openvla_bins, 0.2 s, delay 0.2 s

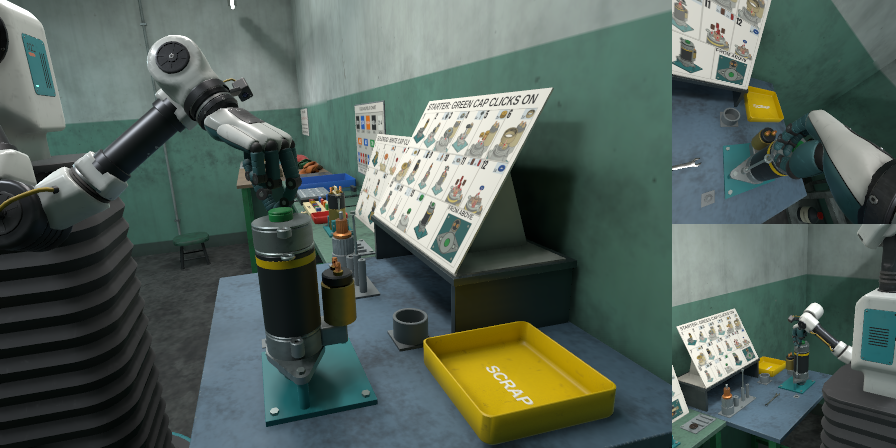R -82 -28 571, 15 96 22, 89 -3 -46, 2, tips 15 38 124, 24 56 125, 6 55 124, -10 40 64, -21 39 58. Base. Camera 361, -7 -96 -25

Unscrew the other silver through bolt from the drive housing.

128 128 127 117 59 112 0 127 128 128 128 128 128 128 128 128 128 128 127 128 128 127 128 128 128
